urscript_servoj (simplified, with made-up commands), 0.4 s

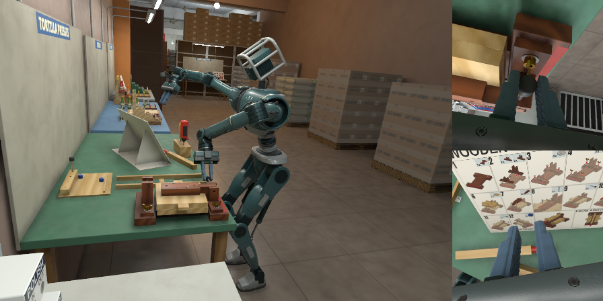R joints 121 52 -106 97 -77 62 12, 559 -211 1138, 48 30 -82, 53 -85 0, 18. L joints 103 53 -129 112 -116 95 -31, 413 396 895, 3 65 -76, -100 4 0, 20. Torso joints 394. Base. Camera 719 1556 1387, -30 -91 -29, -95 29 8
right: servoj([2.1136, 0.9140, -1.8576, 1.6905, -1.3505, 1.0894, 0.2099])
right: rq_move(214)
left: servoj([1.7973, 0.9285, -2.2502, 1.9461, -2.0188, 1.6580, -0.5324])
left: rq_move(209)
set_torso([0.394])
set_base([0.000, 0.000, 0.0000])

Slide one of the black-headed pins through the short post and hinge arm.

right: servoj([2.1116, 0.9158, -1.8593, 1.6941, -1.3535, 1.0860, 0.2119])
left: servoj([1.7815, 0.9456, -2.2390, 1.9371, -2.0375, 1.6648, -0.5447])
left: rq_move(230)
set_torso([0.395])
set_base([0.000, 0.000, 0.0001])
